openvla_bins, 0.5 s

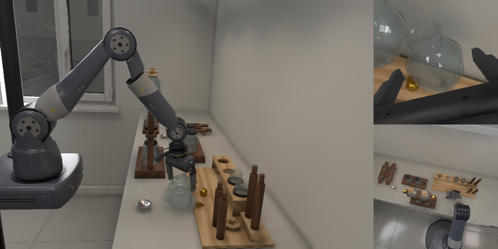R -20 220 1094, 7 91 40, -73 -23 64, 110. Base. Camera 1399, 5 -96 -28

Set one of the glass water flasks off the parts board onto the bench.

129 137 132 128 128 128 180 128 128 128
